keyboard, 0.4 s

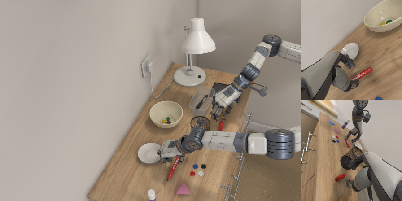R 206 981 906, -20 98 -4, -84 -19 -51, 33, tips 15 22 124, 24 71 126, 7 70 125, -10 40 66, -21 39 60. L -12 1021 729, 0 100 1, 90 0 -44, 40, tips 15 -19 124, 24 -74 125, 6 -75 125, -10 -40 66, -21 -40 59. Camera 1942, -7 69 72, 100 10 0

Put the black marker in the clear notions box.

L> f3 s8 k1 x17 thumb 0 -13 -1 index -1 7 -1 middle 0 7 -2 ring 0 0 -2 little 0 0 -2
